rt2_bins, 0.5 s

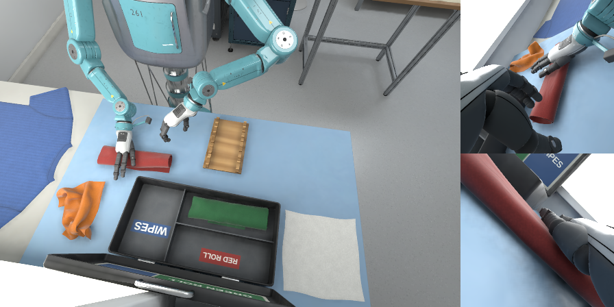R 555 -41 817, 46 7 -88, 88 12 47, 30, tips 56 104 74, 27 144 96, 4 153 102. L 456 144 947, 10 -10 -99, -70 70 -14, 60, tips 15 -9 124, 22 -84 126, 4 -84 125. Base. Camera 894 385 1683, -46 -4 -89, -14 99 3

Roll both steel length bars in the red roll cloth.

0 150 128 128 128 128 128 175 128 128 128 128 128 128 128 128 128 128 128 128 128 128 128 96 128 128 128 128 128 128 128 128 128 128 128 128
